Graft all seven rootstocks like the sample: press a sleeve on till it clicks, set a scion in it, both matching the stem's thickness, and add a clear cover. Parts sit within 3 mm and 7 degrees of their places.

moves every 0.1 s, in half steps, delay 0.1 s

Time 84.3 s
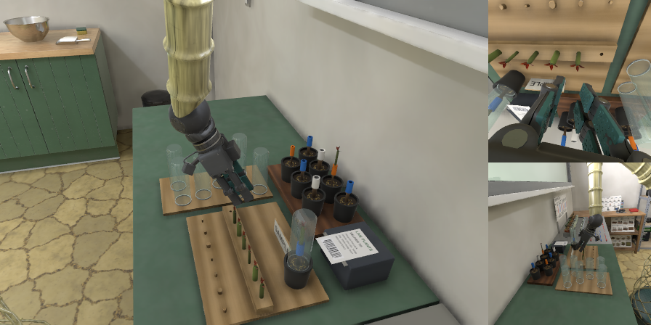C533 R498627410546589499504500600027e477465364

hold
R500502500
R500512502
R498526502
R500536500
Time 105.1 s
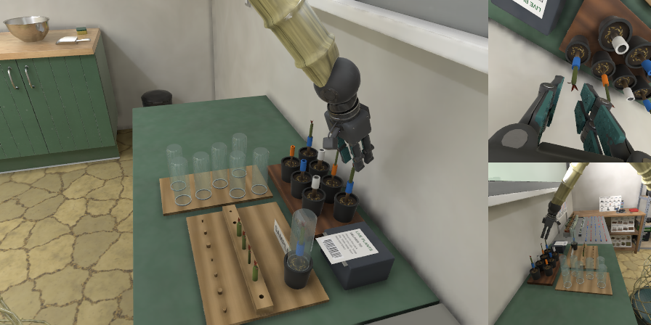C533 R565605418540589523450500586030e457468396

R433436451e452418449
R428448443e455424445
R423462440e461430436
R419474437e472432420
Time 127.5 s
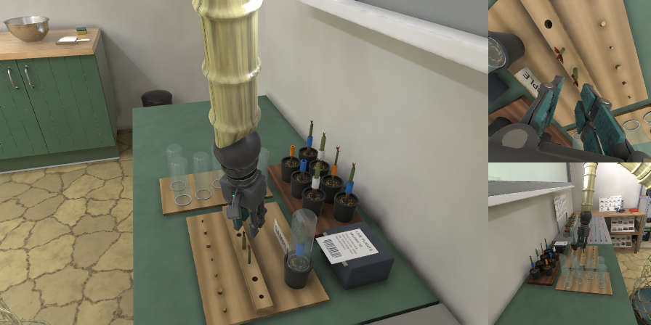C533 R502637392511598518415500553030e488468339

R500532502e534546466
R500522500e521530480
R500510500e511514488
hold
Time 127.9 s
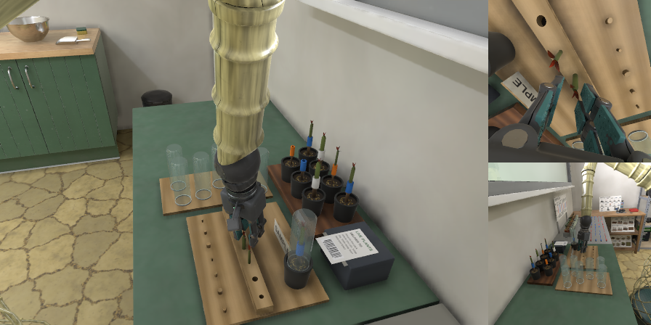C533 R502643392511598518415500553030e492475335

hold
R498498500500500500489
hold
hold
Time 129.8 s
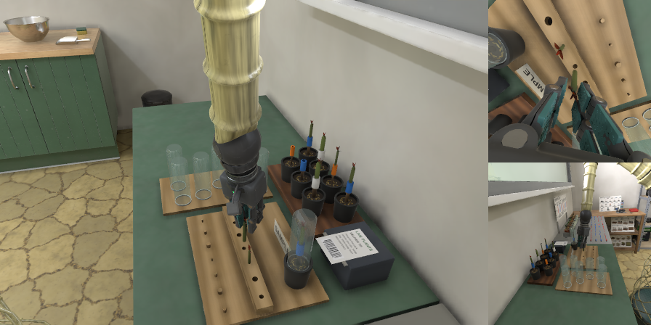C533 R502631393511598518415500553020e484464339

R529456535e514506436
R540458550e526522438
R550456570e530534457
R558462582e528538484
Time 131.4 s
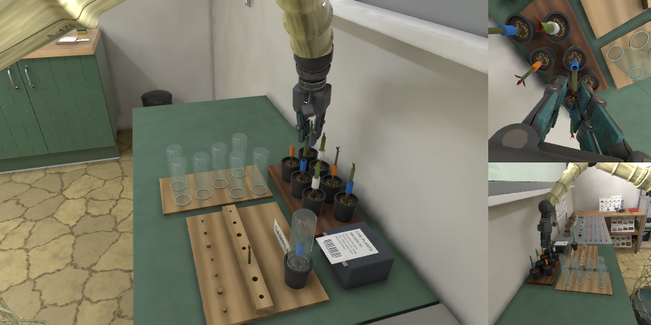C533 R543608448511598518415500553020e497486345

R498508498
R498516500
R498518500
R500518500
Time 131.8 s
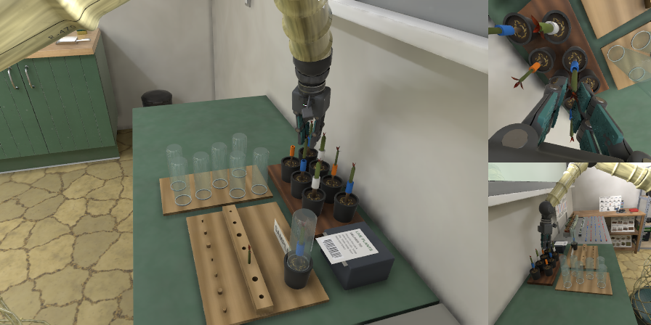C533 R543611448511598518415500553020e497487346

R498518500
R498518500
R498516500
R500514500
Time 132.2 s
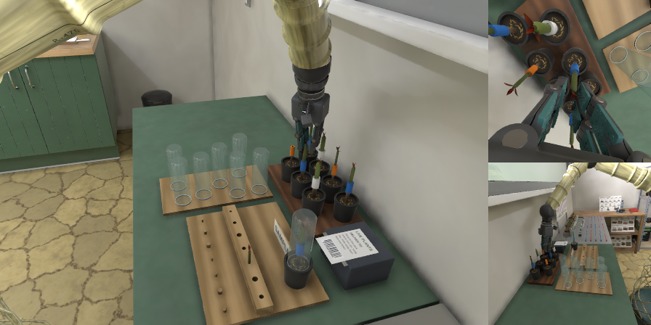C533 R543614448511598518415500553020e498488347

R500508502
hold
hold
R498500500
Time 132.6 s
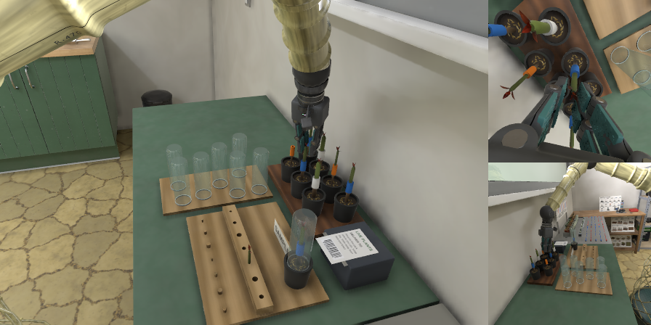C533 R543616448511598518415500553020e498489348

R498500500500500500513
hold
hold
hold
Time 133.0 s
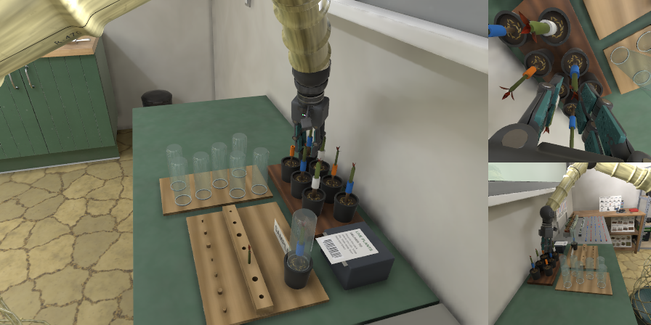C533 R543616448511598518415500553033e498489348

hold
hold
hold
R497486497
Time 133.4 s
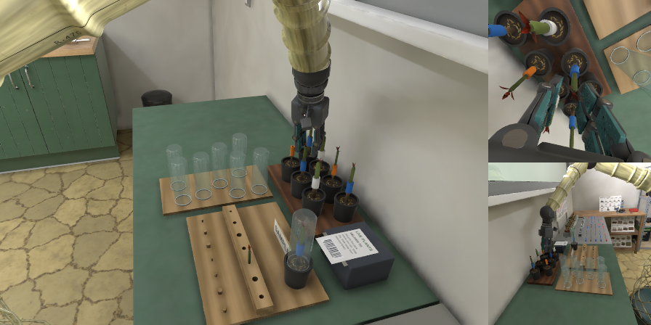C533 R543616448511598518415500553033e498489347

R493470492
R487444483e491468467
R480428471e486456450
R470430450500500500497e483450435
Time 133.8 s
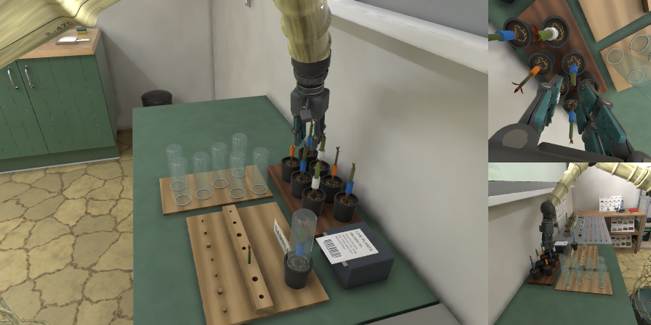C533 R541606444511598518415500553033e496482341

R460446432e481450426
R452478420e483458427
R449506415e486470432
R451530416e490480445
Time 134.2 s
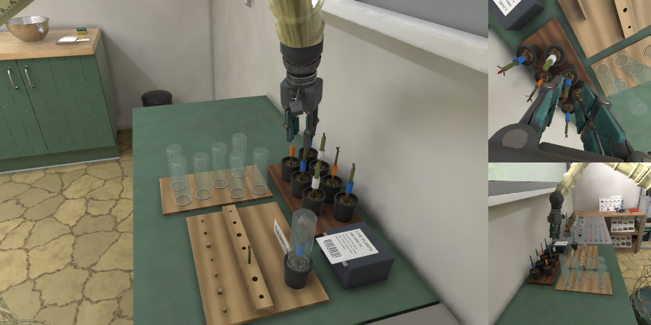C533 R533599430511598519415500553030e493474328

R452542418e491486455
R451548422e492488463
R451550422e492490472
R453550422e491488477
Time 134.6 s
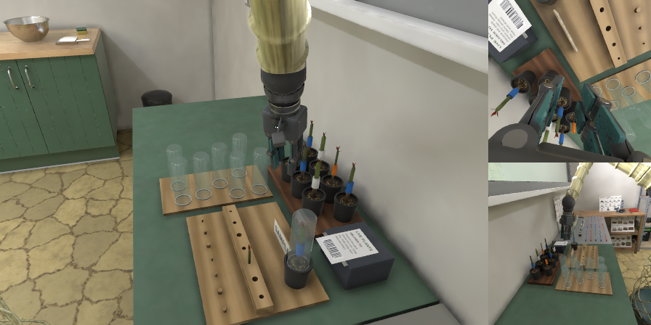C533 R521610410511598519415500553030e490469316

R455550423e489486485
R455550425498500500500e489486495
R453550424e488484508
R456546427e488480520
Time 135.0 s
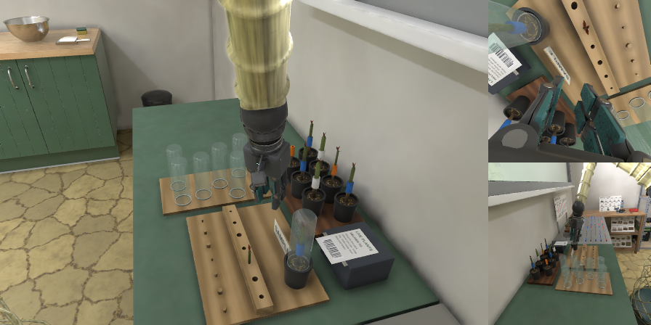C533 R513619395511598519415500553030e488467314

R461542434e488482528
R469532452
R480520471
R491508486
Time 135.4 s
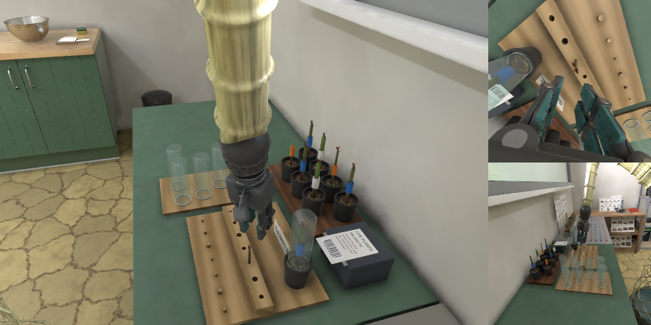C533 R505627383511598518415500553030e485463319

hold
hold
R500500502
hold
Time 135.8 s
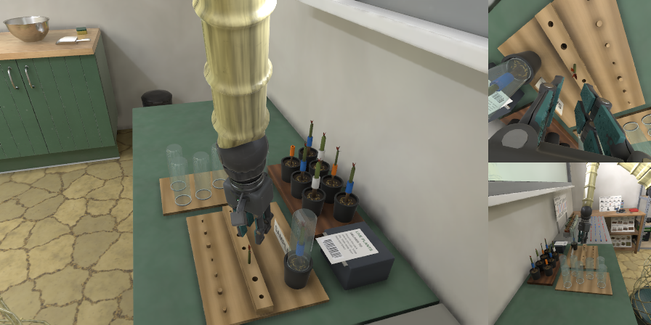C533 R505628381511598518415500553030e485463320

hold
R500508502
R500520502
R500538502
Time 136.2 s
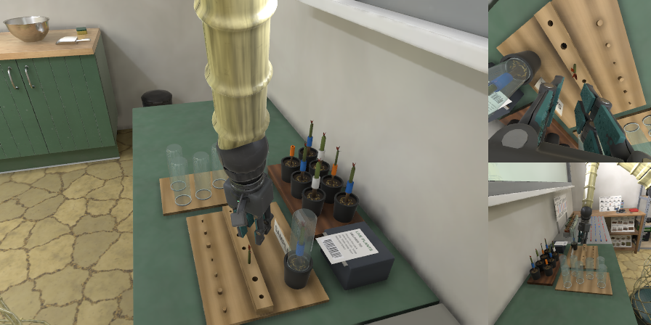C533 R505629382511598518415500553030e486464321

R502550502
R502550500
R500542500
R498528500
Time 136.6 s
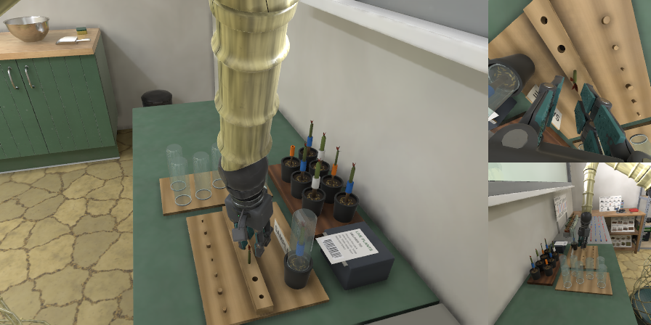C533 R505641382511598518415500553030e494476319

R498514502
R498504502
hold
hold
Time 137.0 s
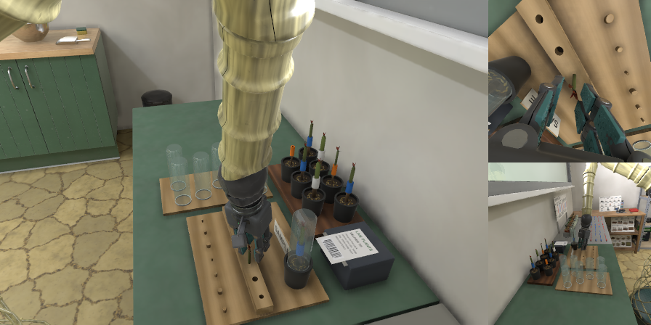C533 R505643382511598518415500553030e496479317

R500498500500500500489
hold
hold
R498500500
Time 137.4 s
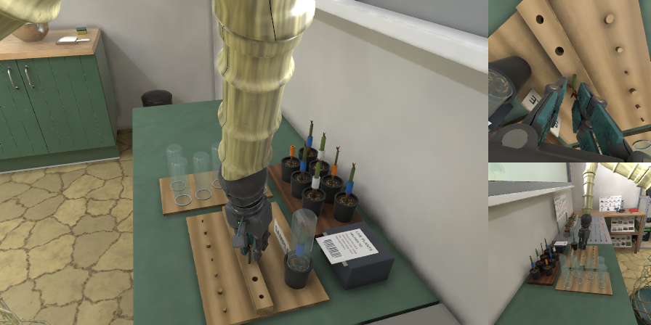C533 R505643382511598518415500553020e496478317

hold
hold
R500486502
R500470502
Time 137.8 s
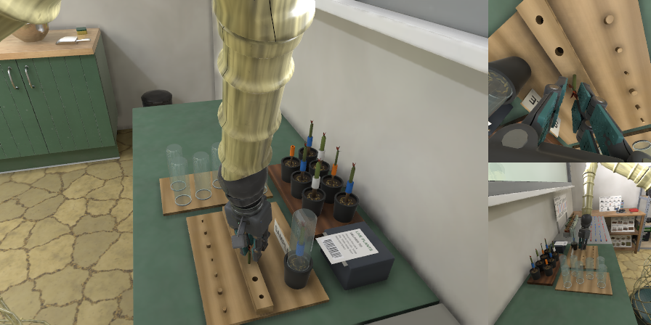C533 R505642382511598518415500553020e495477318

R498450502
R497436505
R506428528e456436523
R518428551e474466488
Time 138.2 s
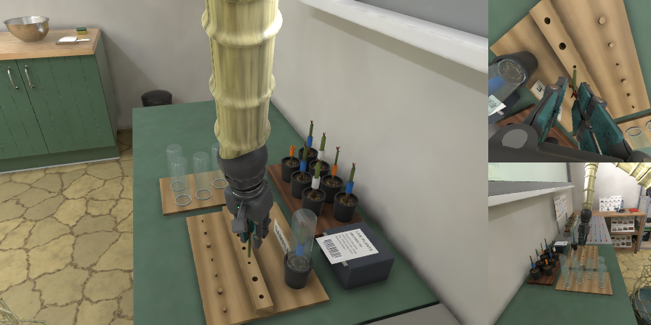C533 R505631383511598518415500553020e488467322

R524436567e496494472
R530446578e509512479
R534452589e515518499
R533458593e515520514
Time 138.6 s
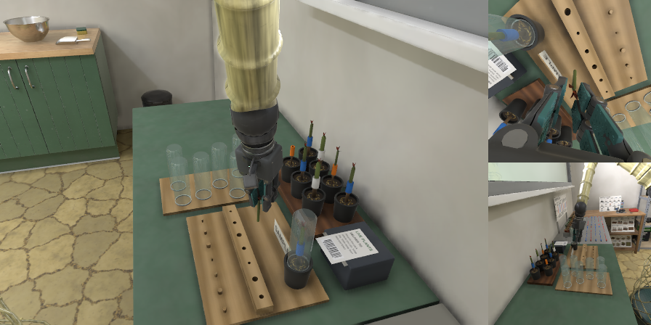C533 R512617401511598518415500553020e487465319

R533462593e514520528
R533464591
R536464590
R535464592e511520543
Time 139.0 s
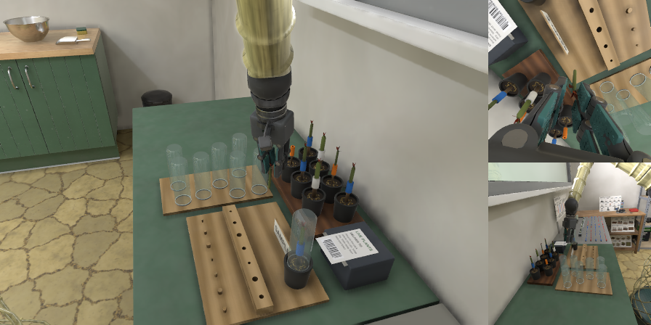C533 R520609421511598517415500553020e489469327

R533464593e511522543
R535464592
R535466592
R535472594
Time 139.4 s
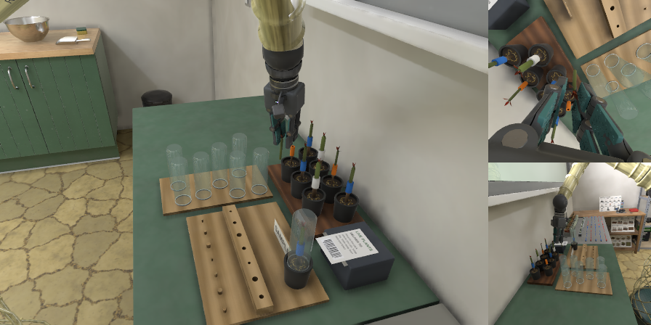C533 R527601441511598517415500553020e491473338

R536482596e508534567
R536492596e509542570
R535516583
R530538568
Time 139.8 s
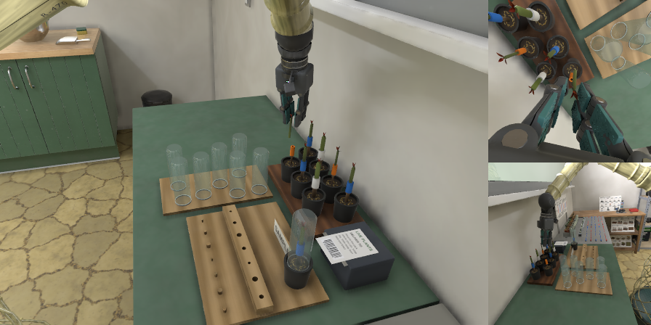C533 R535600461511598517415500553020e493482354

R519544543
R508534520
R501518504
hold
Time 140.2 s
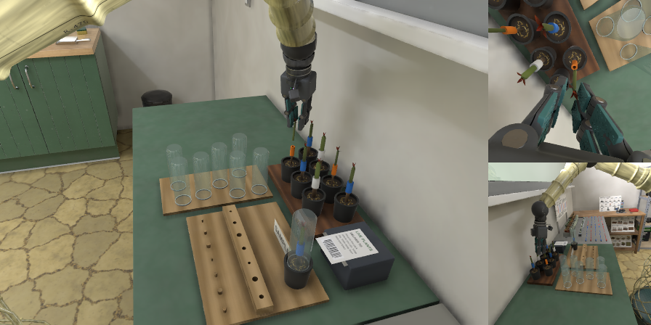C533 R538608468511598518415500553020e493488361

hold
hold
R500508500
R500516500
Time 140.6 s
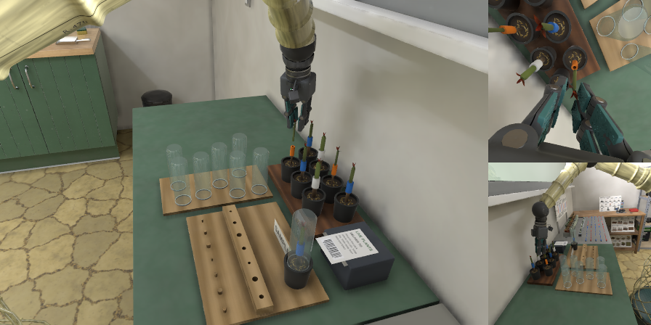C533 R538608467511598518415500553020e493488361

R500520500
R500518500
R498516500
R498516500
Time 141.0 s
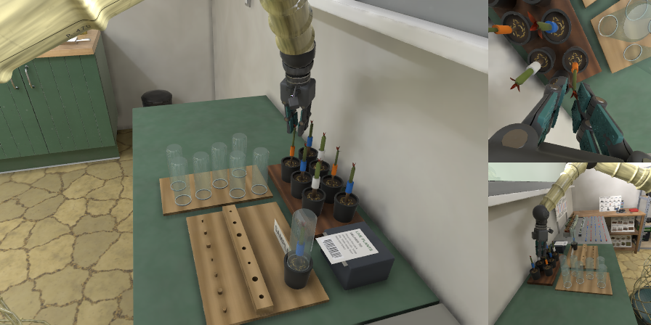C533 R538612467511598518415500553020e494490363

R498518500
R500516500
R500508500
hold
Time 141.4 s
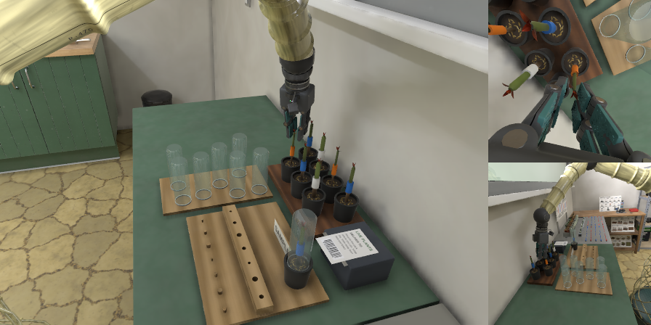C533 R538616467511598518415500553020e494492364

hold
hold
R500500502500500500513
Re505508495
hold
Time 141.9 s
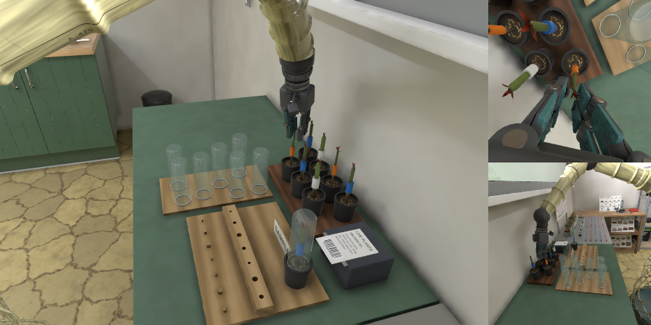C533 R538616467511598518415500553020e494492364

hold
hold
hold
R498498500
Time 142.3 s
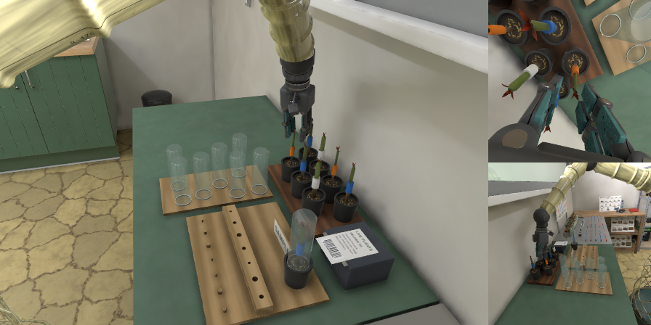C533 R538616467511598518415500553033e495493363

hold
R498498500
R498498500
hold
hold
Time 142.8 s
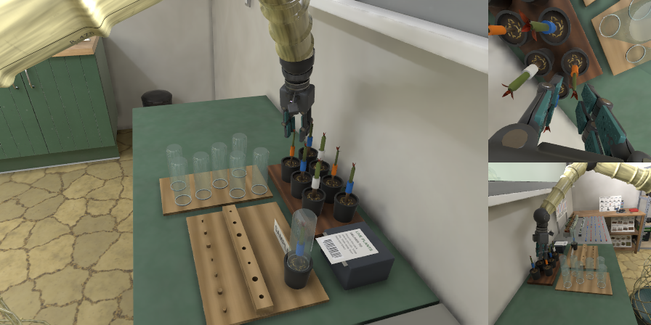C533 R538616467511598518415500553033e495493363

R497486497
R495468495
R490442490
R482422488
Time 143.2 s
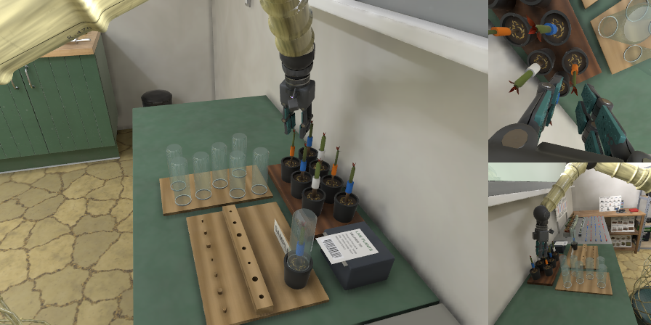C533 R538611466511598518415500553033e494490362

R468410489
R455416492498500502525e480446471
R453440498490494506500
R460470504481490512500
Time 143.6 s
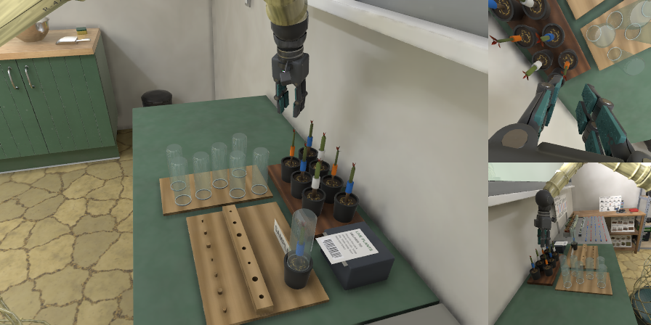C533 R529592464510598516414500551051e490477355

R470492508474488515500
R472500508470486514500
R470500506470486514500
R468500505470486514500
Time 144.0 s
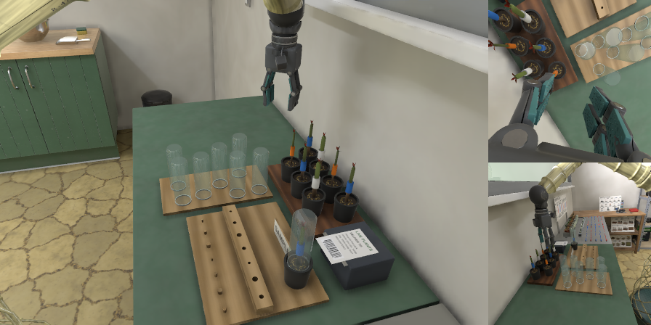C533 R524591465500600499410500544058e489479362

R470506506468486514500
R469510510468486514500e485536568
R467514511469486512500e483538570
R465514509469486510500e478536573
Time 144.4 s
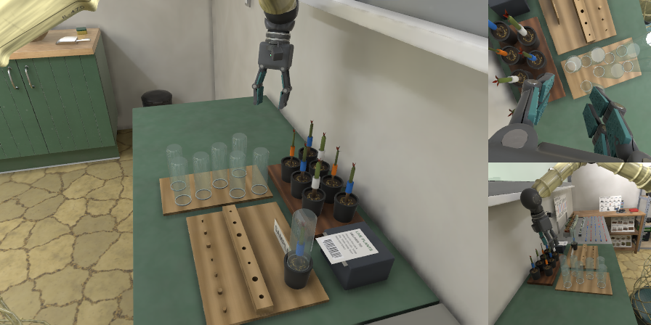C533 R516593467491596473405500533058e485487379

R463516510467486509500e473538576
R463520512467486509500
R464524515468486507500
R464524515468486507500
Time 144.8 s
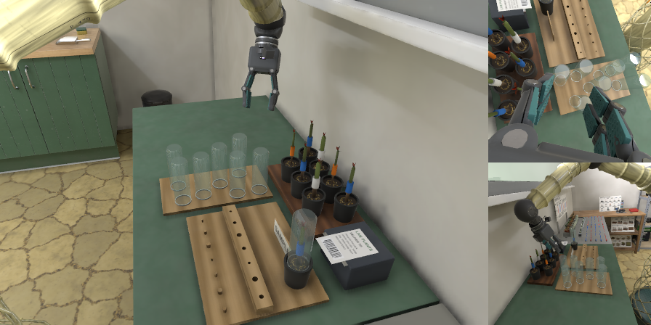C533 R508597470488586450403500522058e478496395

R463524512468486505500
R463524512469486503500
R462522514469486503500
R466522513471486504500
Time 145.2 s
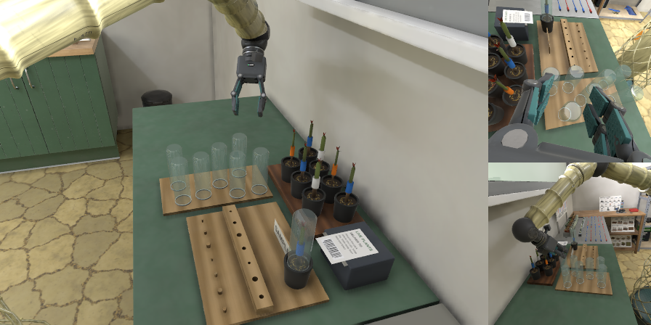C533 R501601472491573432401500513058e472504407

R476518509479490502500
R485510505487494501500
R494502501494498501500
hold
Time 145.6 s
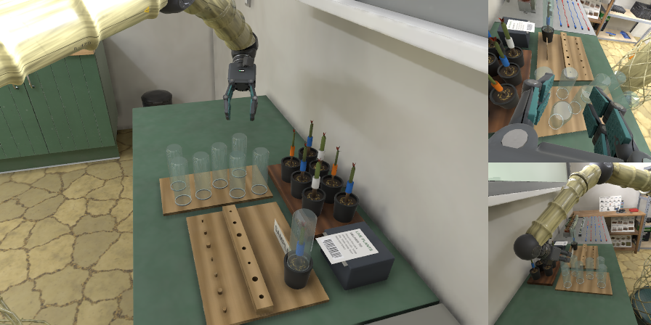C533 R497604474495562422400500507058e465513417

R500500500
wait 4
R500500500
hold
hold
R500512500
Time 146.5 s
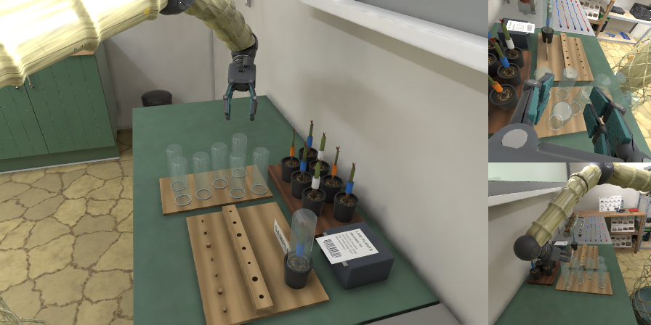C533 R497605474495562422400500507058e465514417

R498528502
R497548503
R497560503
R498566502
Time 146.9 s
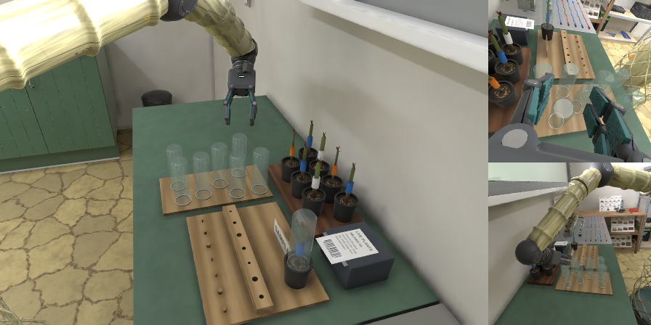C533 R497610474494562422400500507058e465518418

R500564502
R500560500
R500552500
R498536500
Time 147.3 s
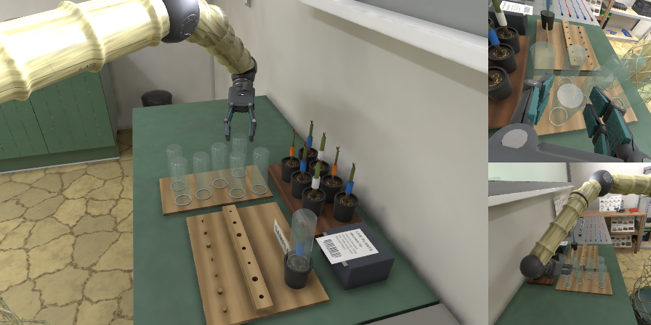C533 R497624475494562422400500507058e464528421

R500520500
R500508500
hold
hold
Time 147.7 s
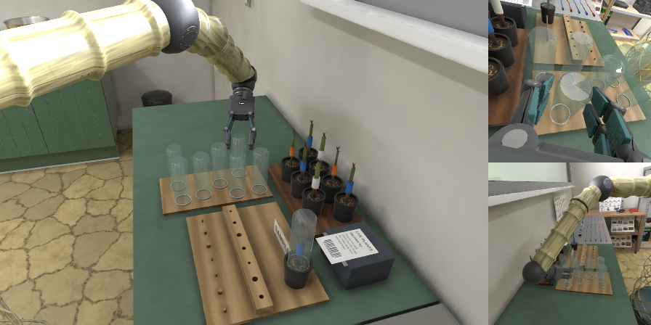C533 R497630474494562422400500507058e463533422

R498498500500500500486
hold
hold
hold
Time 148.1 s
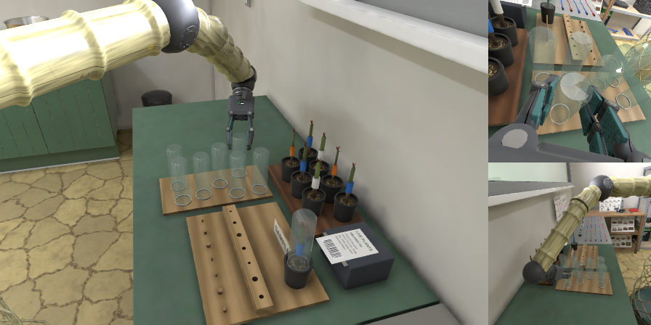C533 R496630474494562422400500507045e463532422

hold
hold
R500486500
R500466500
R500436500
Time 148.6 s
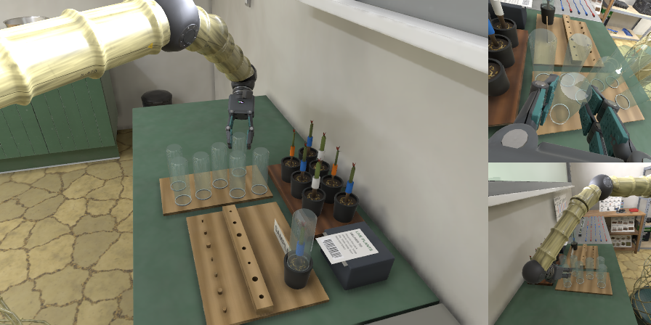C533 R497628474494562422400500507045e463531422

R498414500e503436484
R500396498e504426480
R503392495500500500500e503424478
R510394490e494422482
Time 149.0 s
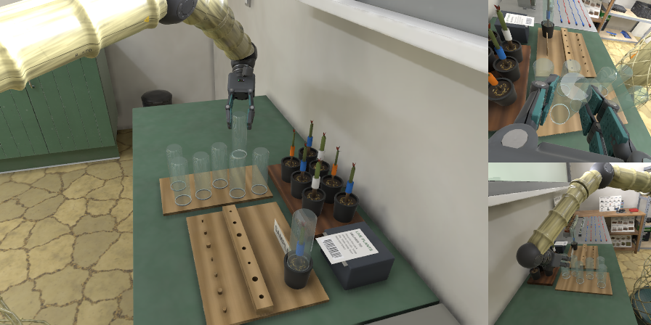C533 R497609474495563422400500507045e464518419

R518398481e487424485
R530410474498494500500e488428481
R538428467498486500500e481432484
R542448466500476500500e481436484
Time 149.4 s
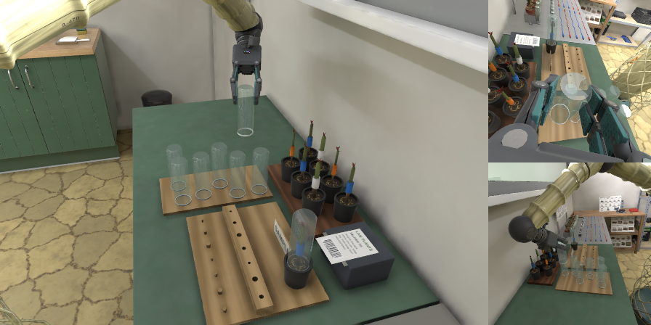C533 R502588470498563422400500503045e462501415

R540462468500466500500
R542472466498462500500
R547478461498462500500
R552484458500462500500
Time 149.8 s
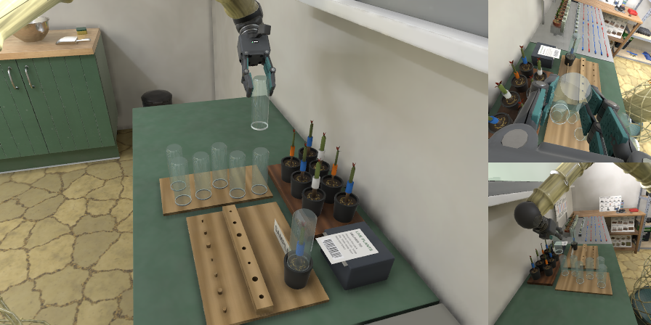C533 R512581462517562423402500479045e460488410

R554488457500462498500e512450455
R557492453500464498500
R560496452500464500500
R562496450500462500500
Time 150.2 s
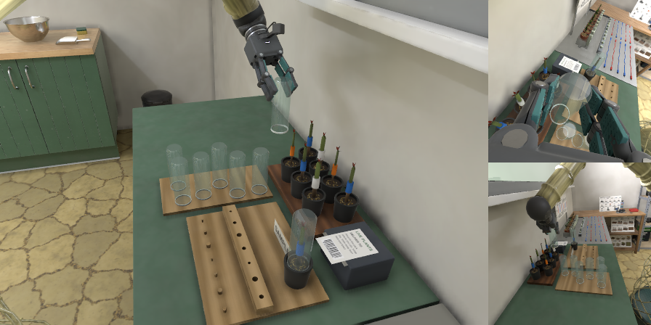C533 R526578451539562432414500450045e462475398

R560496452500462500500e517460442
R560496450500462500500e522464437
R560498450500464500500e520466437
R557498453500464498500e518468438
